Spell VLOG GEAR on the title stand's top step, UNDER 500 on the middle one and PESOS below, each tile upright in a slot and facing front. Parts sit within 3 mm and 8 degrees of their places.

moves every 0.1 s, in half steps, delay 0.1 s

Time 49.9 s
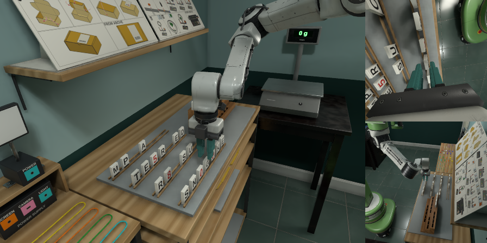C526 R514612411500600500588500453021e563520473

R500532500
R500522500
hold
R500502500
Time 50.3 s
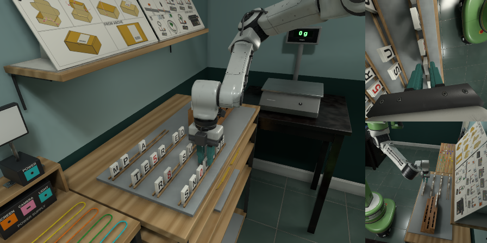C526 R514618411500600500588500453021e562523472

R500500500
R500500500500500500479
hold
hold
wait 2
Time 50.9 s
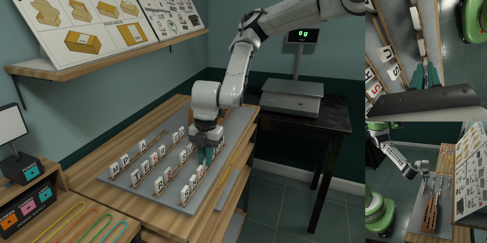C526 R514618411500600500588500453010e562524472

hold
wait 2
R502480499
R499460503
R490452522
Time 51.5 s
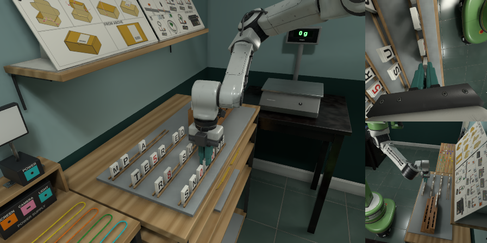C526 R514617411500600500588500453009e562523472

R482452543
R486454569
R494454586
R504458599e553434529
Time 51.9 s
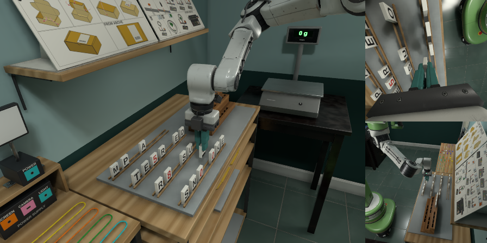C526 R511607419500600500588500453009e566513476

R512462605
R518468610
R520470609
R524474610
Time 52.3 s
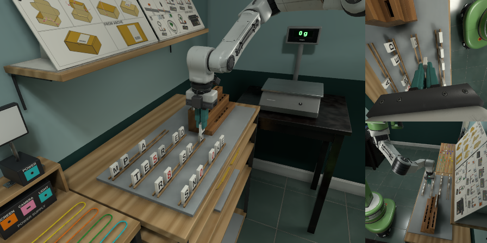C526 R513599441500600500588500453009e578501482

R526476609e557456509
R528478609e550458505
R528480609
R529484611
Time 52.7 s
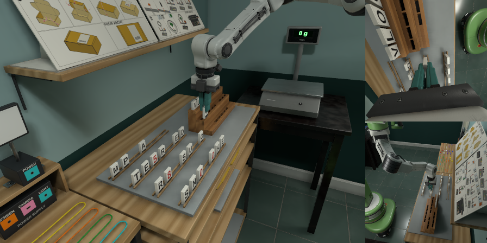C526 R519594464500600500588500453009e591492484

R527484611
R524486610
R525490612e521494500
R523494612e506498500
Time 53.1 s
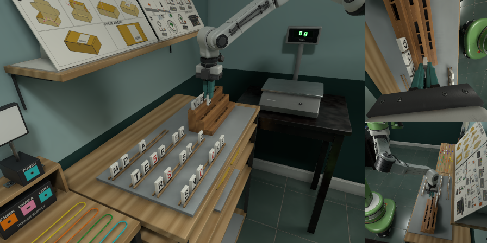C526 R524591487500600500588500453009e599489484

R518498612
R513502601
R508508586
R504510558
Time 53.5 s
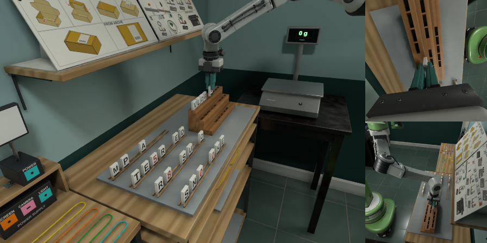C526 R528590510500600500588500453009e600492484

R499508532
R498502515
hold
hold
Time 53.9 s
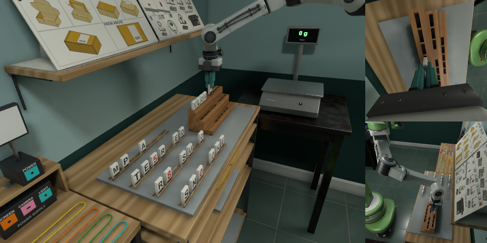C526 R529592519500600500588500453009e598495484

hold
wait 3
R500502500
R500506500
R499510498
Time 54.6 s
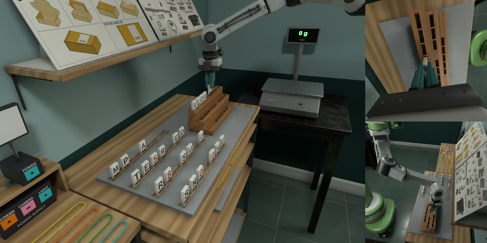C526 R529592519500600500588500453009e598496484

R499512498e496504499
R500512500e494502500
R500510500
R502510499
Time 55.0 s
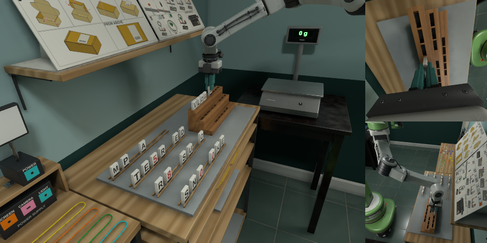C526 R529595519500600500588500453009e597497484

R502510499
hold
R500502500
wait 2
R500502500500500500510
R500502500500500500504
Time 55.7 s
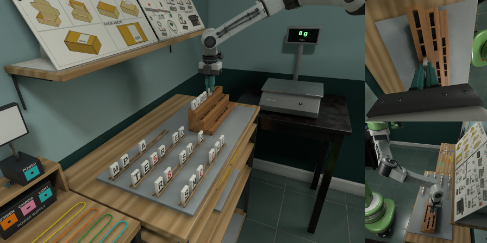C526 R529596519500600500588500453009e597498484

hold
hold
hold
hold
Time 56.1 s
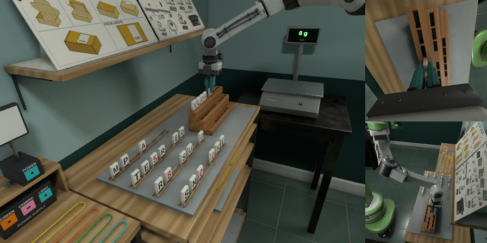C526 R529597519500600500588500453013e597498484

hold
hold
hold
R500474500
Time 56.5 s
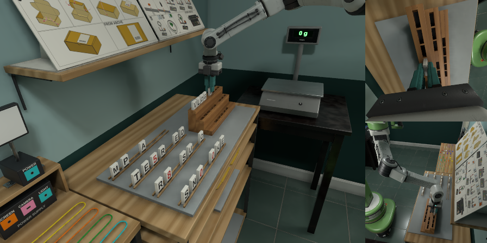C526 R529597519500600500588500453013e597498484

R499450496
R490444480
R477456459e493460498
R464466440
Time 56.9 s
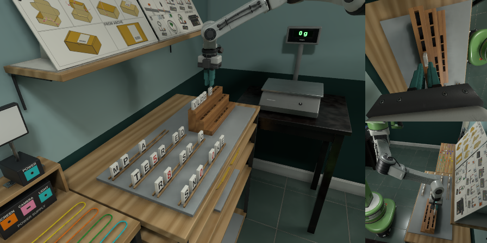C526 R527588516500600500588500453013e598493484

R456476426500500500508
R448486416e468484498
R446498408e457490497
R442508403e455498495
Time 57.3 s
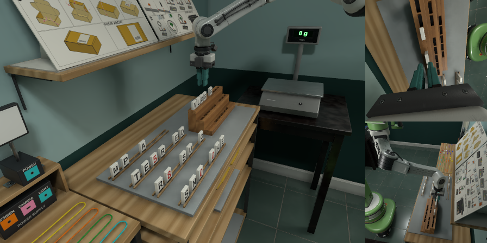C526 R517584500500600501588500453013e594487484

R442518403e446510494
R443526405e439518492
R443536407e438526490
R445546412e438538488
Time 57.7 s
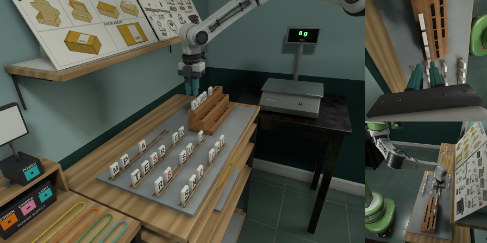C526 R505588480500600501588500453021e583488482

R448558416e436546484
R453566423
R456570426
R461564437
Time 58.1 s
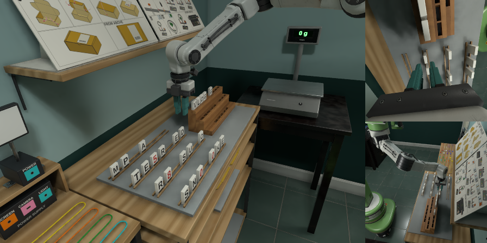C526 R494601463500600500588500453021e569498479

R469558447e452544475
R478540465
R488524481
R496510493
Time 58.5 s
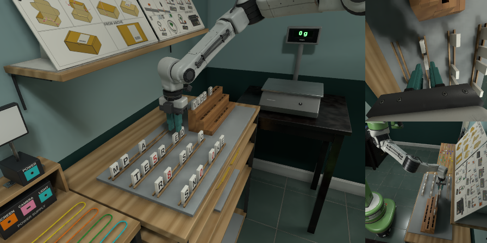C526 R488611453500600500588500453021e559507474

hold
hold
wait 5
R501498502
hold
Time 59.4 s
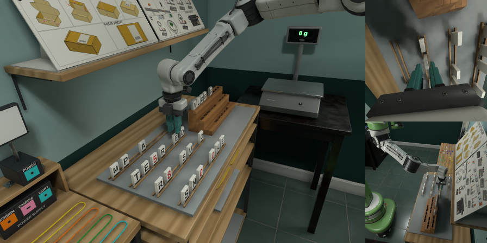C526 R488612453500600500588500453021e559508474

hold
hold
R500516500
R500530500
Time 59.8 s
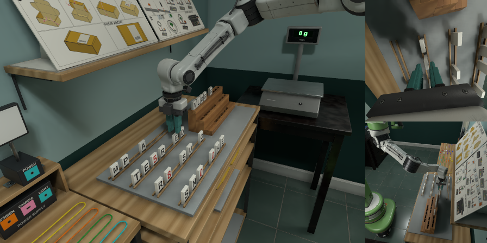C526 R488612453500600500588500453021e559508474

R502532499
R502522499
R500512500
hold
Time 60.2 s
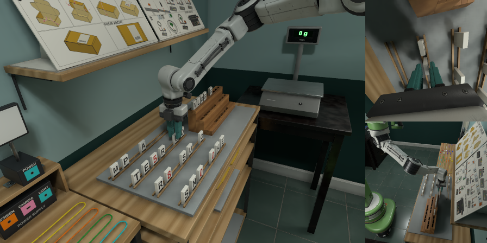C526 R488618453500600500588500453021e558513473

hold
R502498499500500500479
hold
hold
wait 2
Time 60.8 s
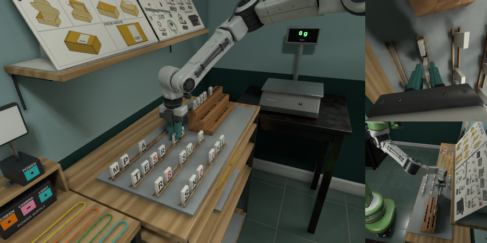C526 R488618453500600500588500453019e558513473

hold
hold
R500500500
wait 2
R500480500
R501460502e502468508
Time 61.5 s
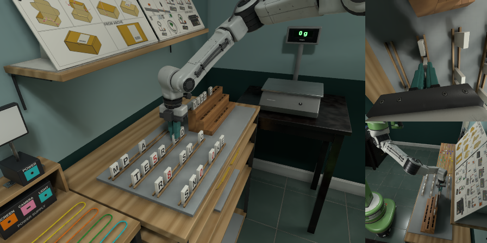C526 R488618453500600500588500453009e558513473

R503442510
R509436516
R517432533
R524434549
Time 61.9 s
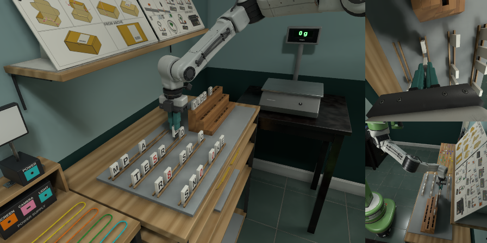C526 R489608455499600501588501453009e561505475

R531438564e546450521
R538442574e550448518
R545446582
R549450587
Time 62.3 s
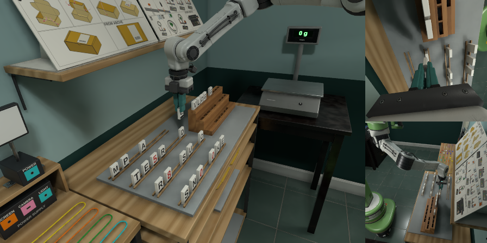C526 R495594467500600500588501453009e570495479

R550454593
R551460595e556472510
R555466596e549478508
R555470596e548484506
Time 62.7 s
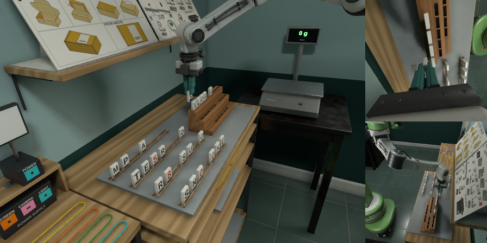C526 R506585486500600500588500453009e583488482

R557474595e544490505
R559480595e541494504
R559488593e535504504
R557494587e528510504
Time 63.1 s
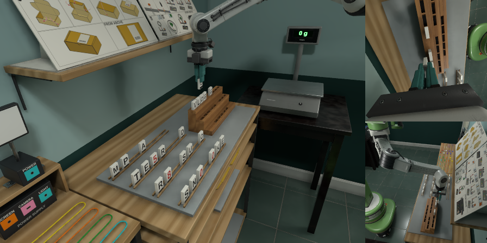C526 R518579507500600500588500453009e593486483

R552502578e524516503
R546512567e516522503
R537524551e509522501
R530534537
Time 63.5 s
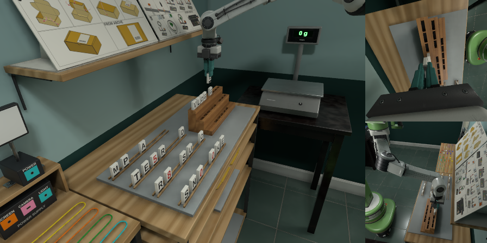C526 R529580523500600500588500453009e598489484

R518542517
R509546503
R500538494
R498524492
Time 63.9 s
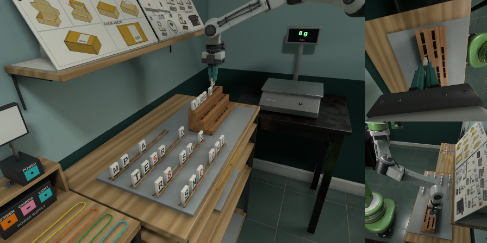C526 R533589528500600500588500453009e599495484

R498512494
hold
hold
hold
